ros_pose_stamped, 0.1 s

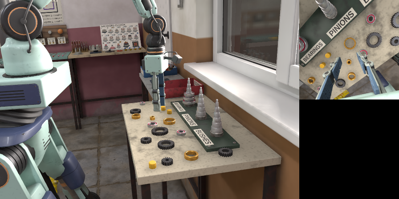R 407 172 872, 1 0 -100, -31 -95 0, 52. Base. Camera 386 -831 1206, -1 95 -30, 100 -1 -6
pose: {position: {x: 0.4073, y: 0.1720, z: 0.8723}, orientation: {x: -0.988, y: 0.154, z: -0.003, w: 0.002}}
gripper: {position: 0.0518}
base: {forward: 0.0000, left: 0.0000, turn_left: 0.000}

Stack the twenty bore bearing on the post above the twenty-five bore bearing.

pose: {position: {x: 0.3844, y: 0.1382, z: 0.8553}, orientation: {x: -0.979, y: 0.206, z: 0.000, w: -0.001}}
base: {forward: -0.0002, left: -0.0002, turn_left: 0.000}
